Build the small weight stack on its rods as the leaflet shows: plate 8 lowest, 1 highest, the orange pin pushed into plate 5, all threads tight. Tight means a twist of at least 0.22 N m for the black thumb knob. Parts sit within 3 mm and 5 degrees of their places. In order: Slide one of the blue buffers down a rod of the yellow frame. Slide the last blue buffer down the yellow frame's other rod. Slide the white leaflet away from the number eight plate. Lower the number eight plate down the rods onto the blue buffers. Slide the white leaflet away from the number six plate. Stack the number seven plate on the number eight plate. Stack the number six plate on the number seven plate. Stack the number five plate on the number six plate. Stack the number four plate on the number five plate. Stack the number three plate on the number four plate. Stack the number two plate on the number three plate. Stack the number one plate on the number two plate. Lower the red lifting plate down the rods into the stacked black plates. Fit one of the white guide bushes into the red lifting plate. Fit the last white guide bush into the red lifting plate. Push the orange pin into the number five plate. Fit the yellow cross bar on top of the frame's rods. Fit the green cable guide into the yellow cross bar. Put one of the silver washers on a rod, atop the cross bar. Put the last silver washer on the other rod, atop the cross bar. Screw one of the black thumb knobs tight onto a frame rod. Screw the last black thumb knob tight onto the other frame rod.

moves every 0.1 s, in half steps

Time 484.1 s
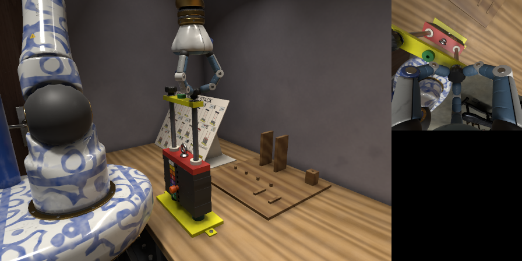C516 R497522395500600500547500412028t500477631i520510631m482511631e417456405

R497502501500610500500
R497502501500610500500e515558575
R497502501500610500500
R497500501500608500500e529562564
R498496499500604500500
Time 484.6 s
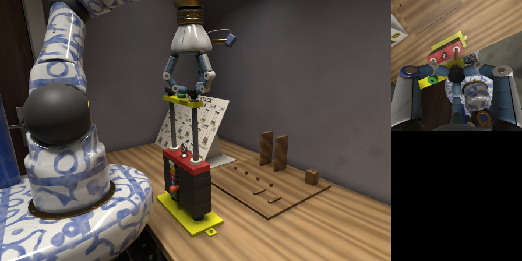C516 R497522395500600500450500413028t500477631i520510631m482510631e422470424

R500492500500566500500
R498490499
R498490499i484491489m514490490
hold
R500492500500500500500
hold
Rt500509495i488493492m511492492
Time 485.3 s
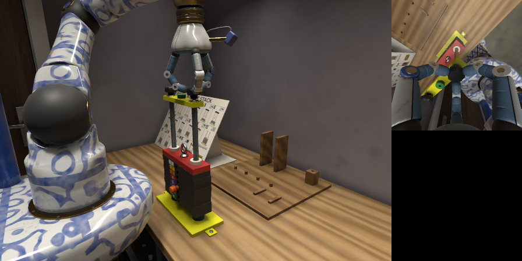C516 R497521395500600500428500431028t500476632i519509632m482510632e424475428

R500496500500496500500t500503499i496498498m504497498
R500498500500490500500t500499500i501500500m499500500
R500502500500480500500t500498500i501501500m499501500e497494493
R502506501500466500500t500498499i502501499m499501499
R502508501500444500500t500498500i502500500m499501500
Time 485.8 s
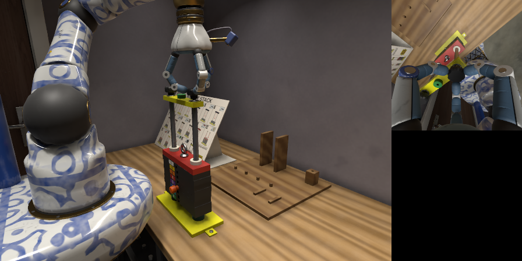C516 R497522395500600500439500421032t500474632i521511632m480511633e423473426

R500508500500424500500t500497500i503500500m498502500e479460461
R500504500498406499500t500498500m498502500e476454450
R500502500498396499500
R500500500500390500500t500501500i500501500m498501500e481444428
R501500498500388500500i500502500m499501500
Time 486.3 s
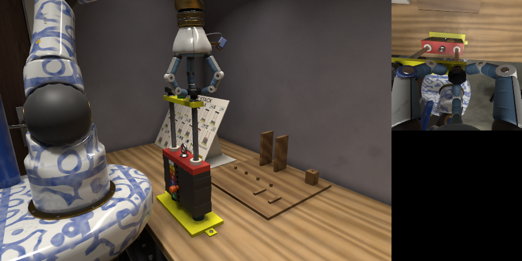C516 R497523395500600500521500402037t500472632i524511632m477513633e417459411

R500500500498388499500e491452427
R500498500498390499500
R500498500500390500500e500462427
R501500498500390500500
R500500500500390500500e506474436
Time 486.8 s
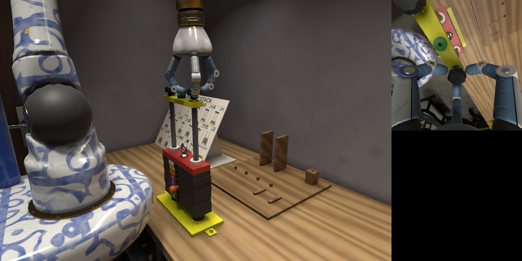C516 R497523395500600500595500469038t500473632i524513632m477513633e417448391

R500500500498388499500
R500500500498390499500
R500500500500390500500e511484455
R500500500500390500500
R500500500500390500500
